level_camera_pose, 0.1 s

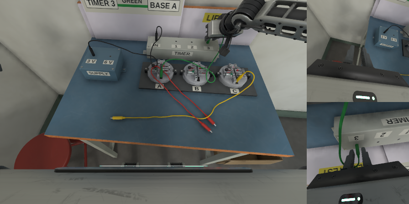R 243 358 518, -5 78 63, -100 0 -9, 22. L -419 252 246, 0 67 74, 100 4 -4, 22. Base. Head 0 60. Camera 451, 0 87 50, 100 0 0
R561589379495578563400500491022 L395563311500567574600504496022 B500500500 E500500

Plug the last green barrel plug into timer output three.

R561586377494577563400500491022 L398564312503567574600504491022 E499499
